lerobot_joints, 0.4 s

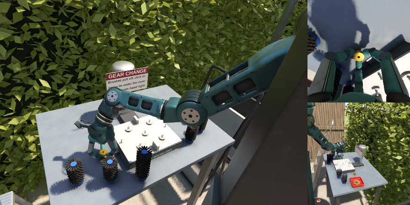R joints -89 33 55 38 -73 106, 22 502 28, 1 0 -100, 92 -40 0, 25, tips 0 -21 153, 18 10 152, -17 10 152. Torso joints 761. Base. Camera -390 206 624, 79 22 -57, 33 -94 10
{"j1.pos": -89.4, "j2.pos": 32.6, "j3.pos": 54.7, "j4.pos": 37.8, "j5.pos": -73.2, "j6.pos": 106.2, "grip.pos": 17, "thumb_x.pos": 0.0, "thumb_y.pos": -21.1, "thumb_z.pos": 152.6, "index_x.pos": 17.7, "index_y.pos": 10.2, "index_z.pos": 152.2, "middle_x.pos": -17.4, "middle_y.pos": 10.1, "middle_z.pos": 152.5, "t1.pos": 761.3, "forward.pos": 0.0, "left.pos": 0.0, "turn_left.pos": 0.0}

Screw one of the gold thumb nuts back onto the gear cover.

{"j1.pos": -89.4, "j2.pos": 32.2, "j3.pos": 59.2, "j4.pos": 37.2, "j5.pos": -76.5, "j6.pos": 108.8, "grip.pos": 5, "thumb_x.pos": 0.0, "thumb_y.pos": -6.7, "thumb_z.pos": 146.1, "index_x.pos": 0.2, "index_y.pos": -0.1, "index_z.pos": 142.8, "middle_x.pos": -0.5, "middle_y.pos": 0.5, "middle_z.pos": 142.9, "t1.pos": 761.3, "forward.pos": -0.1, "left.pos": 0.0, "turn_left.pos": 0.0}
